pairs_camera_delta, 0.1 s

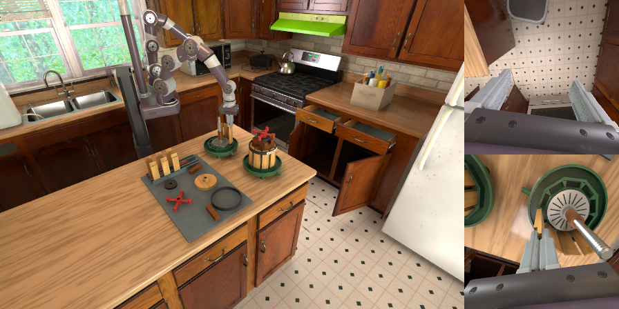R -11 -179 1440, 2 83 56, -95 -16 28, 5. L -300 -625 1822, 4 83 56, -37 -51 77, 94. Base. Camera 1777, -3 -82 -57

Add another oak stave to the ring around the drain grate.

R: position x=-1 y=-2 z=+12 rotation rx=+0.1 ry=-1.1 rz=-1.3 grip=-5 | L: position x=+0 y=+0 z=+0 rotation rx=-0.1 ry=+0.0 rz=-0.1
